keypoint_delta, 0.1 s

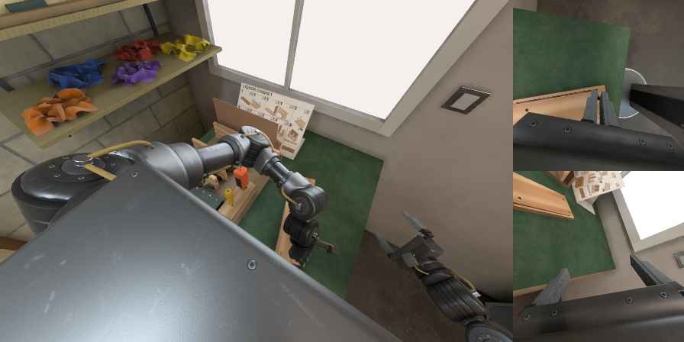R 457 581 174, -6 35 93, 31 -88 35, 110. L 177 667 98, 27 94 -20, -62 1 -78, 6. Base. Head 34 55. Camera 766, 0 82 57, 100 0 0

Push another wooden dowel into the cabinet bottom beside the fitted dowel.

R500500500 L498530493498501506491501496 B500500500
